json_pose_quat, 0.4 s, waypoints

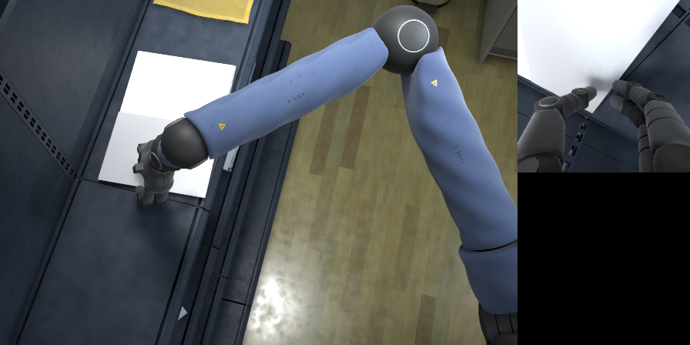R 835 -556 382, 36 -14 -92, -21 95 -23, 24, tips 0 -24 177, 15 24 178, -15 22 178. Camera 554 -48 1687, 2 -37 -93, -100 -2 -1
{"arm": {"position": [0.835, -0.556, 0.382], "rotation": [0.175, -0.126, 0.972, -0.096], "gripper": 0.024, "thumb": [0.000, -0.024, 0.177], "index": [0.015, 0.024, 0.178], "middle": [-0.015, 0.022, 0.178]}}

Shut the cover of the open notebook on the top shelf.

{"arm": {"position": [0.832, -0.573, 0.413], "rotation": [0.174, -0.098, 0.978, -0.053], "gripper": 0.023, "index": [0.015, 0.021, 0.177]}}
